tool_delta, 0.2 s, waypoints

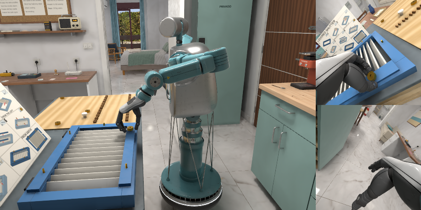R 19 545 1855, 8 100 -1, -99 8 14, 96, tips 15 -12 123, 21 106 124, 4 106 125. L -124 392 846, 1 100 0, 98 -1 21, 33, tips 15 -23 125, 21 -71 126, 4 -71 125. Base. Camera 1340, -1 33 94, 100 2 0

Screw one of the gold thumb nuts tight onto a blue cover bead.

R500500500500500500500 L501500499500501429501t501501500i500499500m500500500 B500501500
